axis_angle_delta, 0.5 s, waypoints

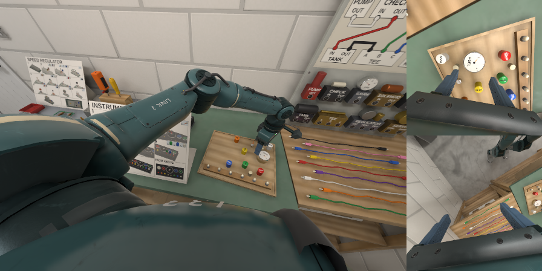R 314 -475 445, 0 0 -100, 0 100 0, 110. L 563 15 86, 0 0 -100, -96 28 0, 68. Base. Head 31 47. Camera 98 41 576, 58 35 -73, 52 -86 0

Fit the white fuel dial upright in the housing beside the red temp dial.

right position: 0.0 0.0 0.0
left position: 0.0 -2.3 -1.8; rotation: 0.01 -0.03 1.00 14.1
base: 0.0 0.0 0.0
head: -0.1 -0.1
